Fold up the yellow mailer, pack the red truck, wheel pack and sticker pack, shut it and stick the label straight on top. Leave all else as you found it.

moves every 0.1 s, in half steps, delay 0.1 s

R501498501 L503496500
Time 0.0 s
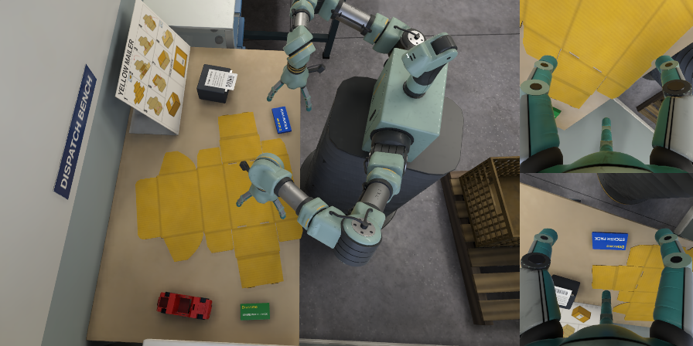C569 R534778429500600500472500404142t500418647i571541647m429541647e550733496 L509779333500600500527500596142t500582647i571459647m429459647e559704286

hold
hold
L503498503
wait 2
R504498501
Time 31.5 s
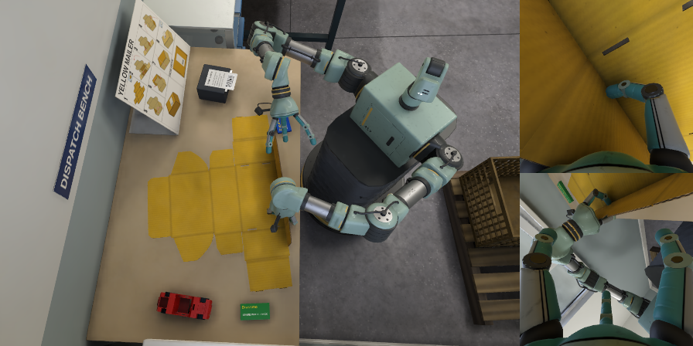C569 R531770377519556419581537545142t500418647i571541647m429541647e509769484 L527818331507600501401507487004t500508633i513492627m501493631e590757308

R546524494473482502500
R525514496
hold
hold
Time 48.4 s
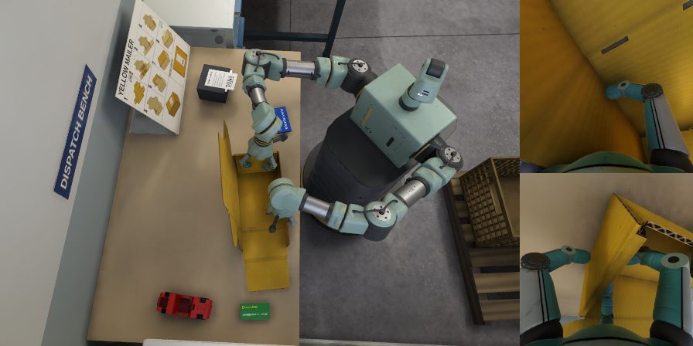C569 R503807375487598487496487401044t500468633i525515633m476516633e503766450 L526818331507600502401507488006t500507632i515491628m503493630e589757309

R500506508514496497500t500503500i495497500m504496500
R499504507511496497500t500502500m504496500
R502502507511496497500t500505500i495497500m504496500
R500500506508494497500t500506500i495497500m504496500
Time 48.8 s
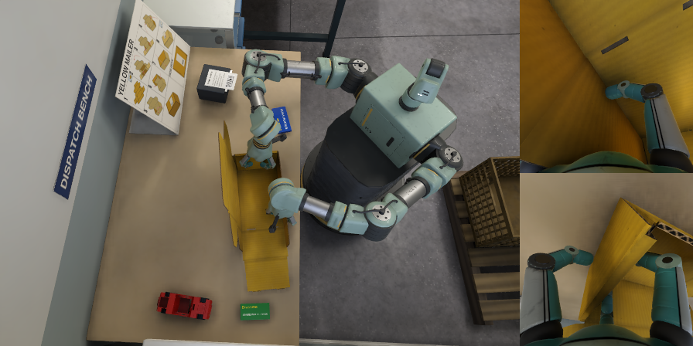C569 R503808376489599494498494400035t500472633i521512633m480514633e503764448 L526818331507600502401507488006t500507632i515491628m503493630e589757309

R500498506507494495500i495497500m504495500
R499498507505494494500t500504500i498498500m505495499
R500496508505496494500t500504500i500499499m505494499
R500496508505496494500t500504500m506494498
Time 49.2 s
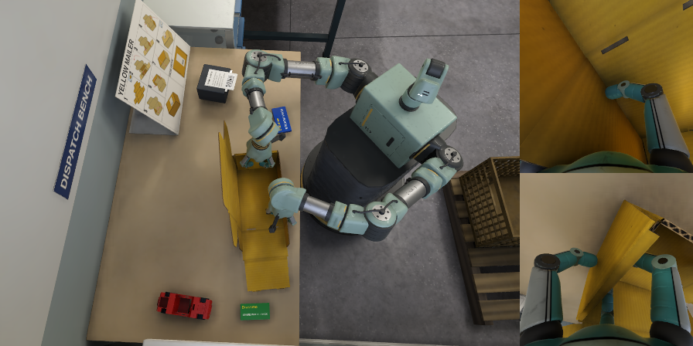C569 R503808377491600498501498400028t500478633i518512634m482514635e504763447 L526818331507600502401507488006t500507632i515492628m503493630e589757309

R500496506504498493500t500504500
R500498503504498490500t500504500m506493498
R500498500502500489500t500504500m506492498
R500500497501500487500t500499499m506492497
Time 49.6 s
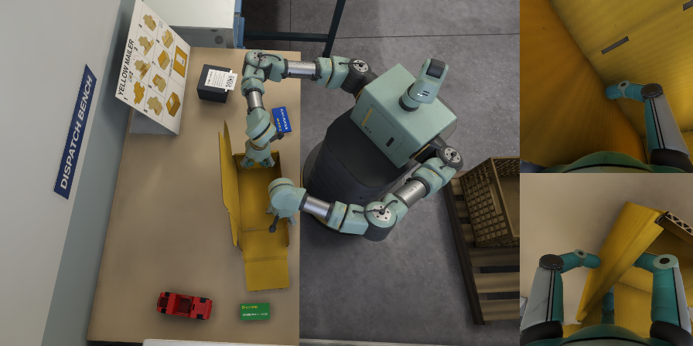C569 R503808377495600500503500400025t500482633i518512634m484514635e504762446 L526818331507600502401507488006t500507632i515492628m503493630e589757309

R500506497m506492497
R501516499t500499499m506491497
R503522500m506492497
R501526501m505492498
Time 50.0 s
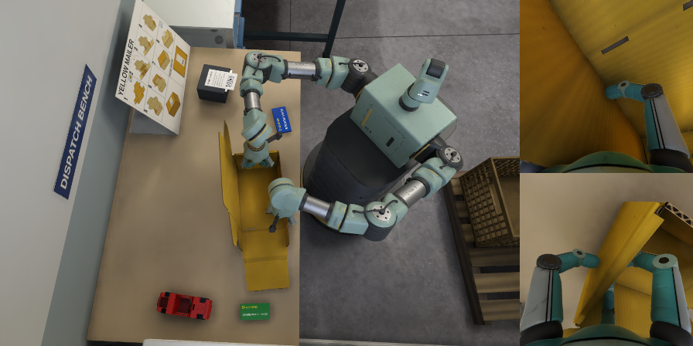C569 R503809377500600500503500400022t500480633i518511633m488512635e504763446 L526818331507600502401507488006t500507632i515492628m503493630e589757309

R501522501m504492498
Rm504491499
Rm503491499
Rm503491499
